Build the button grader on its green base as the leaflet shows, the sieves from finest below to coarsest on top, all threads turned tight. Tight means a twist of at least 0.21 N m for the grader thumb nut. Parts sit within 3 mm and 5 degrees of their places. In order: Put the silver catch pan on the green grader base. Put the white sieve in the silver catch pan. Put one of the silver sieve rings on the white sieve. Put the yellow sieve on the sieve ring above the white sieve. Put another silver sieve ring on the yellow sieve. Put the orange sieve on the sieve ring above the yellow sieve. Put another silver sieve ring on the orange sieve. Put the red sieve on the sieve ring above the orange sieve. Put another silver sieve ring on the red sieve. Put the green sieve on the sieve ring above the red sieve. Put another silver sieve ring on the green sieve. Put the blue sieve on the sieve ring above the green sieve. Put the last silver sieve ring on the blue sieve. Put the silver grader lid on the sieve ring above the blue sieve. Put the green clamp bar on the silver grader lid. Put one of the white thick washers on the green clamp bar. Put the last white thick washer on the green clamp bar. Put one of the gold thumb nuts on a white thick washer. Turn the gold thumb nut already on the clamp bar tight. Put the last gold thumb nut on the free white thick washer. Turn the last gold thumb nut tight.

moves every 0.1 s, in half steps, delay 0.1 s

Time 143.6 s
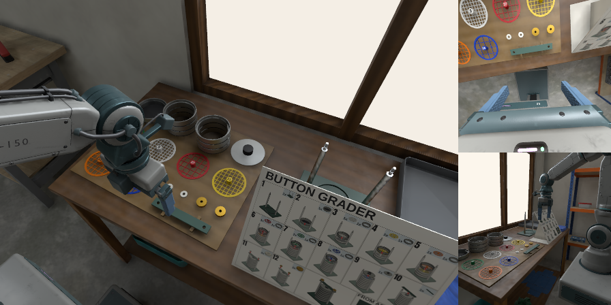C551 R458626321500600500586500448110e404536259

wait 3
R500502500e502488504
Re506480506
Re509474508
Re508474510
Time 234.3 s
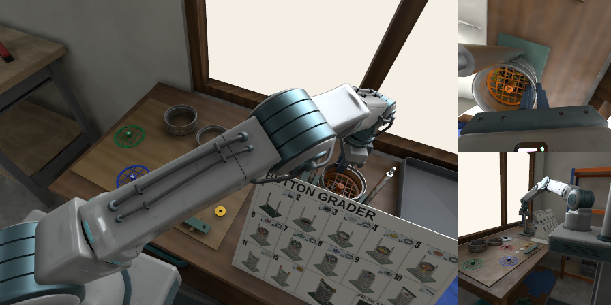C551 R582661366500600500513500599008e521567314

hold
hold
hold
R500502500500500500520
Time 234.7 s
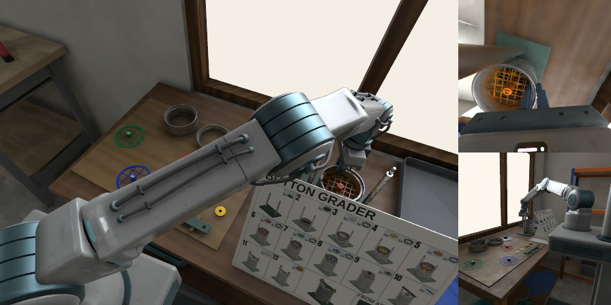C551 R582663366500600500513500599008e521569315

hold
hold
hold
R500492500
R500480500
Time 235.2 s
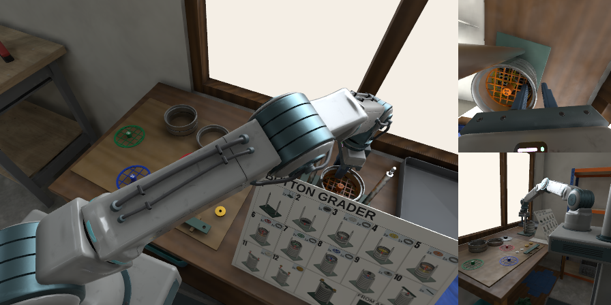C551 R582664366500600500513500599028e521569315

R500456500
R500428500
R500404500
R500392500e487450483
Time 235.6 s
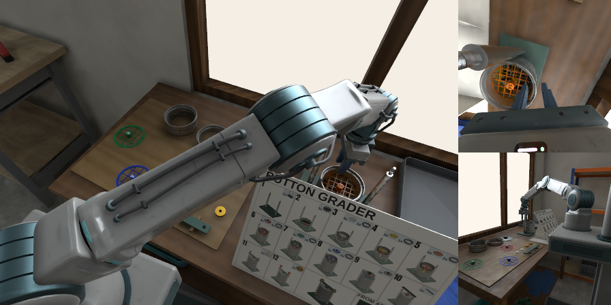C551 R582656366500600500513500599028e520564314

R500386500
R500384500
R483388504502504501500
R460400508500512500500
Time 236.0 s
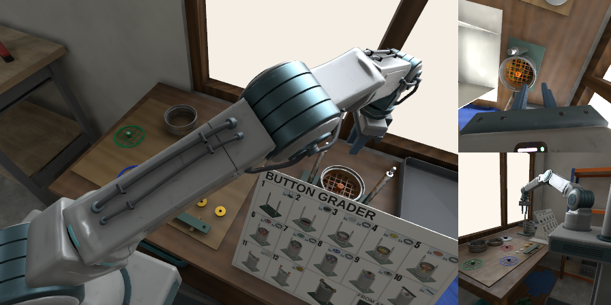C551 R582633366500600500513500599028e517554311

R432432512500520500503
R407478517499526502500
R393518521499530502500
R391536520500532500500
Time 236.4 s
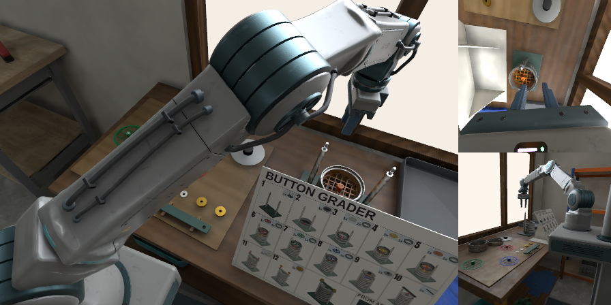C551 R569619368500600500525500597031e508539309

R394540519500532500500
R394542519502532501500
R393544521501532503503
R394544519499532502500
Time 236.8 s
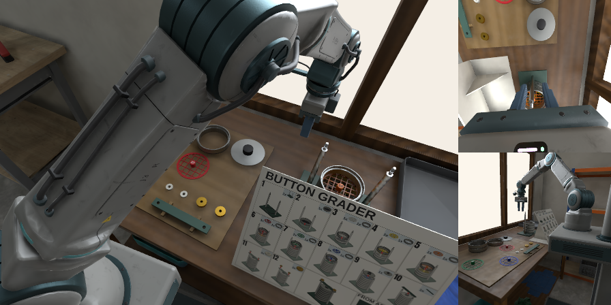C551 R548627372500600500546499589031e499529310

R393544521500530500503
R393544521500530500500
R394546519500532500500
R394546519499532502500
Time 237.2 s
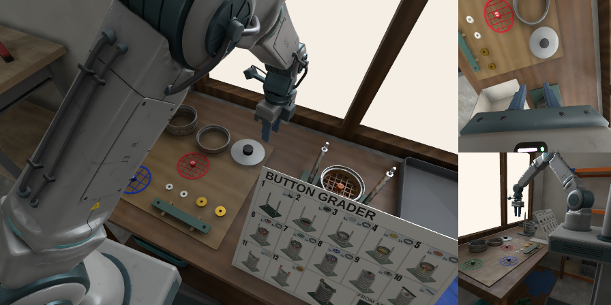C551 R526636376500600500564499577035e490525315

R394546519499530502503
R394546519500530500500
R394548519500530500500
R394548519500532500500
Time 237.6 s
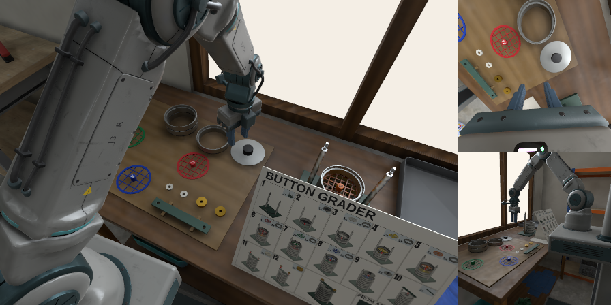C551 R504646379500600500580500561038e481524323

R396548520500532500503
R397550518500530500500
R405558516500526500500
R421564514500522500500
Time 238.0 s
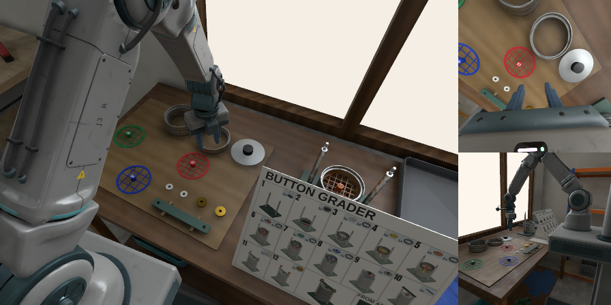C551 R483656383500600500591500542041e470526334

R446560511500516500500
R474546505
R492528502502504501500
hold
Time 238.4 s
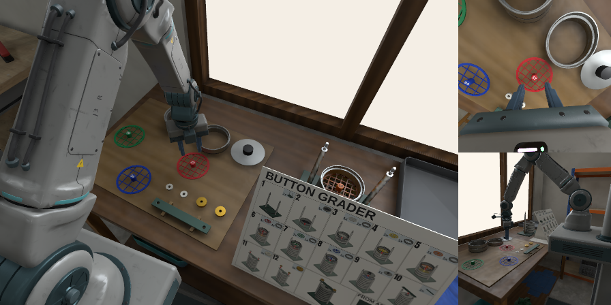C551 R471667385500600500595500531041e463532343

R500502500
R500500500500498500500
hold
R500502500
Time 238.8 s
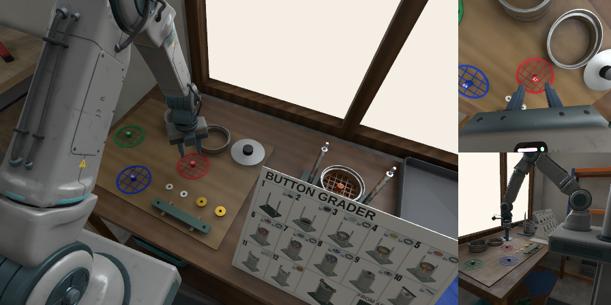C551 R471669385500600500595500530041e463533344

R500512500
R501528498
R503552499
R503568499
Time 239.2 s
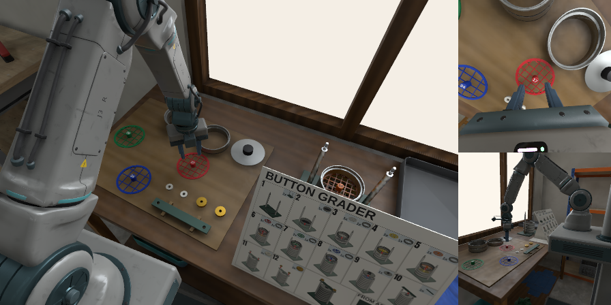C551 R471672385500600500595500530041e464535345

R501562498
R500542500
R498520499
hold
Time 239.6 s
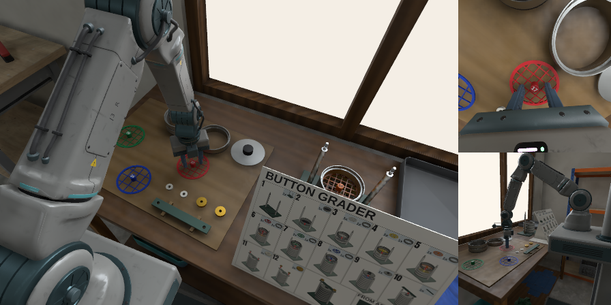C551 R471683385500600500595500530041e465544351

R500500500
hold
hold
R500500500500500500460
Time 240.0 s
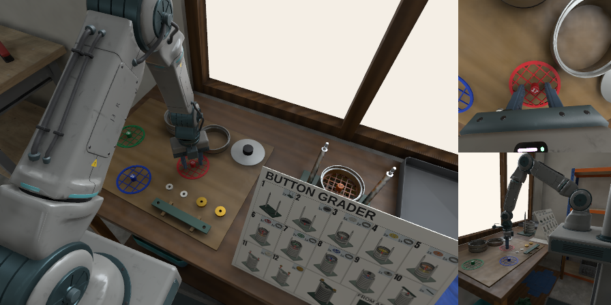C551 R471684385500600500595500530041e465545352

hold
hold
hold
R500494500
R501482498
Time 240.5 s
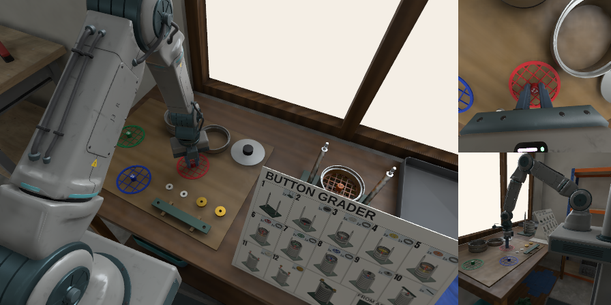C551 R471684385500600500595500530017e465545352

R507460497
R518436494
R537418490
R555414483
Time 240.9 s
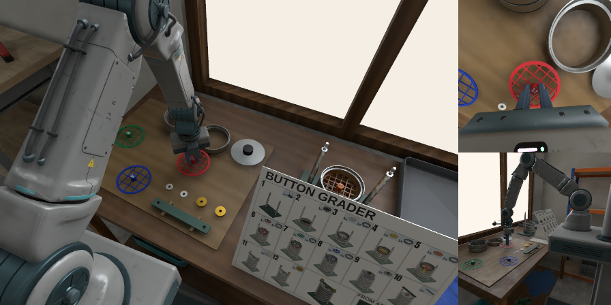C551 R472677384500600500595500530017e466539348

R569414479
R573414477
R575416478
R576418476
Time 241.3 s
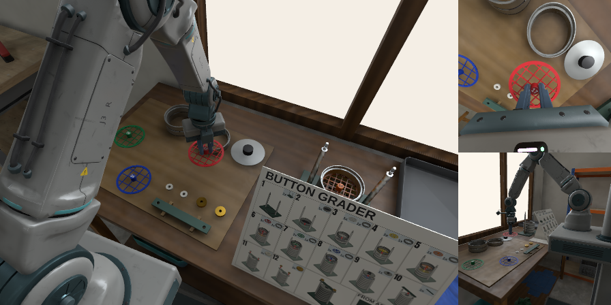C551 R485659381500600500595500530017e471527334

R579422476
R582426473
R587430474
R591436472
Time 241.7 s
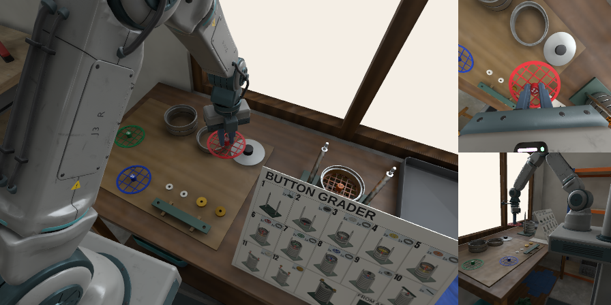C551 R501643376500600500595500530017e476520322

R593442471
R596446470
R599450470
R602456469
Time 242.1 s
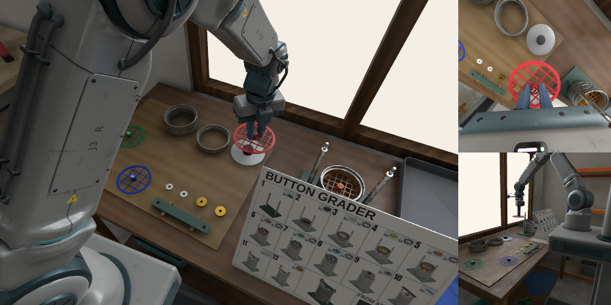C551 R520631370500600500595500530017e481518314

R602462469
R604466468
R604468468
R605470467
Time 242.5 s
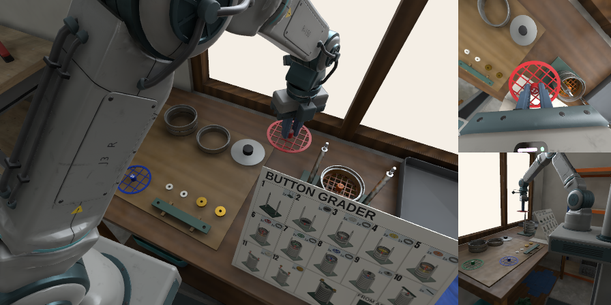C551 R541623364500600500595500530017e488520309

R605470467
R605472467
R604478468
R603492467
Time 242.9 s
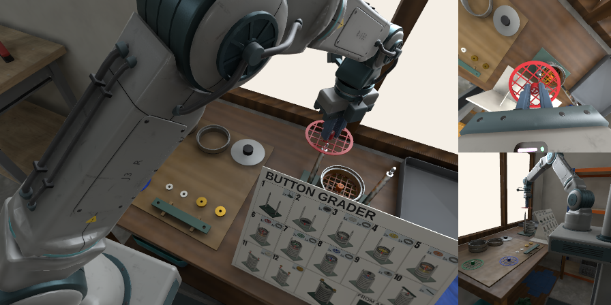C551 R562616358500600500595500530017e498527307

R585526473
R554570484
R524602496
R506612499
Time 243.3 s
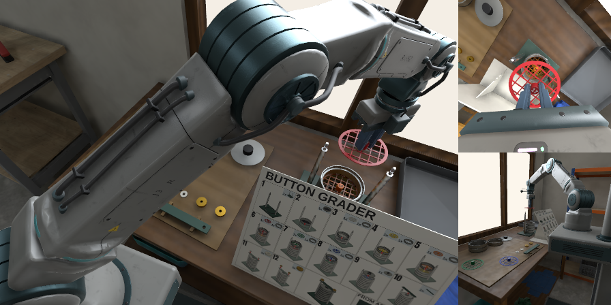C551 R579621353499600500595501530017e508538307

R500608500
R500600500
R498582499
R498556499
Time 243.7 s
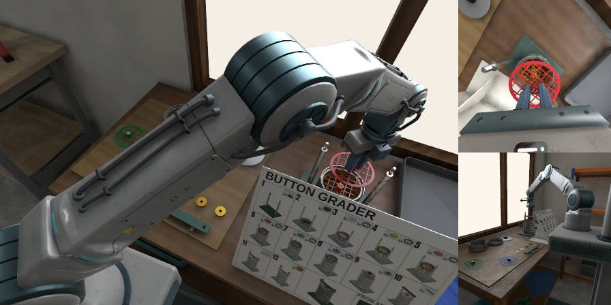C551 R580643353500600500595500530017e513547310

R500528500
R499510502
R500502500
hold
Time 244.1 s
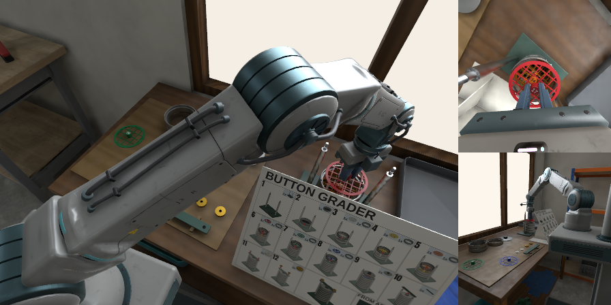C551 R580651353500600500595500530017e515551311

hold
R498512499
R497524498
R497530498
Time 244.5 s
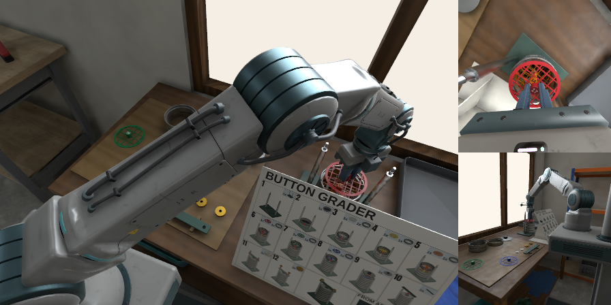C551 R580652353500600500595500530017e515551311

R500528500
R500524500
R500520500
hold
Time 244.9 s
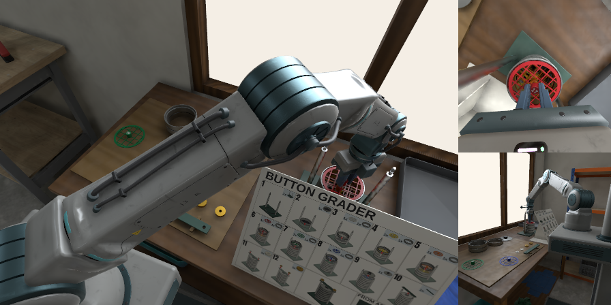C551 R580658352500600500595500530017e517554311

R499504502
hold
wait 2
R500502500500500500519
hold
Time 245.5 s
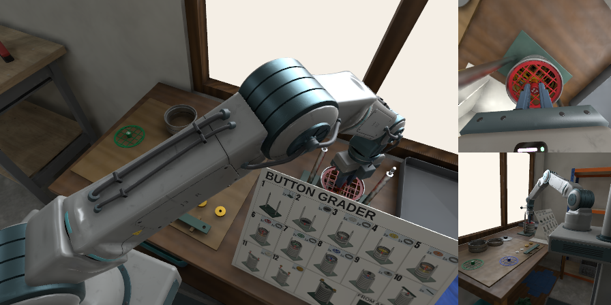C551 R580658352500600500595500530017e517555311

hold
hold
R500496500
R500486500
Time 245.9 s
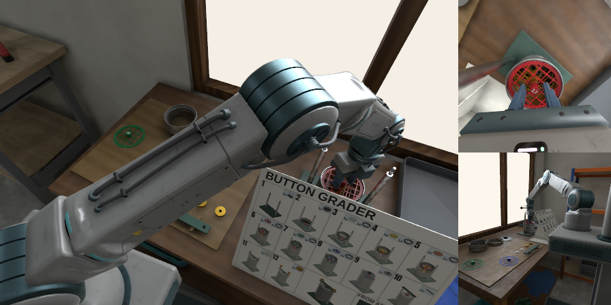C551 R580659352500600500595500530036e517555312

R500470500
R500442500
R500416500
R500394500
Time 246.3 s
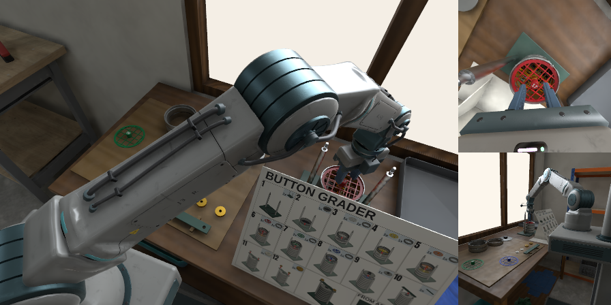C551 R580651353500600500595500530036e515552311

R497386501
R486388510500496500500
R471398524500492500500
R445428543499486502500
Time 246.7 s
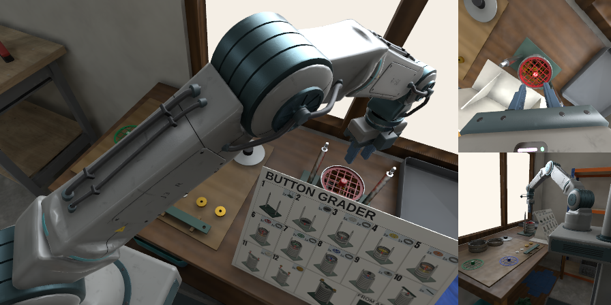C551 R578628354500600501595500532036e510541308

R424462561499480502500
R412494570500476500500
R408512572500476500500
R408522572500476500500
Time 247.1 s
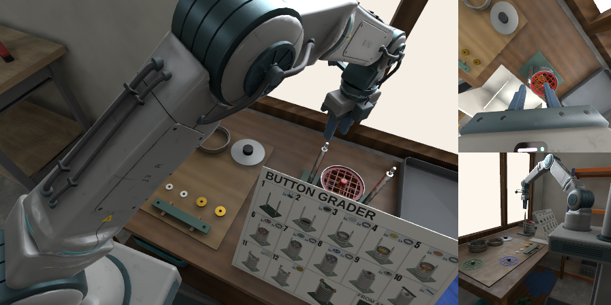C551 R563622366500600500589500545036e502533311

R410524573500474500500
R409522571500474500500
R409520571500476500500
R408520572500476500500
